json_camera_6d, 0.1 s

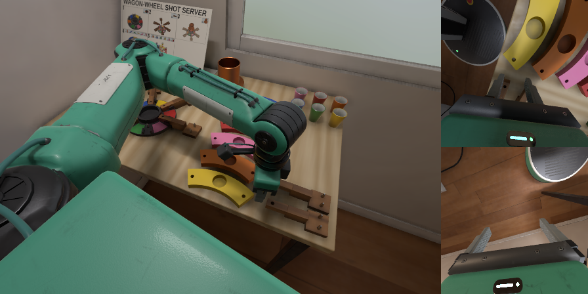R 549 282 215, 0 64 77, -85 -40 33, 110. L 98 101 501, 0 64 77, 19 -76 63, 46. Base. Head 32 50. Camera 1315, 0 -64 -77
{"right": {"position": [0.549, 0.282, 0.215], "rotation": [-0.523, 0.656, -0.544, -0.852, -0.403, 0.334], "gripper": 0.110}, "left": {"position": [0.098, 0.101, 0.501], "rotation": [-0.981, -0.147, 0.125, 0.193, -0.756, 0.625], "gripper": 0.046}, "base": [0.000, 0.000, 0.000], "head": [0.550, 0.879]}

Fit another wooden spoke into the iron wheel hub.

{"right": {"position": [0.548, 0.282, 0.215], "rotation": [-0.523, 0.657, -0.543, -0.852, -0.403, 0.334], "gripper": 0.110}, "left": {"position": [0.148, 0.123, 0.487], "rotation": [-0.961, -0.208, 0.184, 0.278, -0.742, 0.610], "gripper": 0.046}, "base": [0.000, 0.000, 0.000], "head": [0.550, 0.879]}
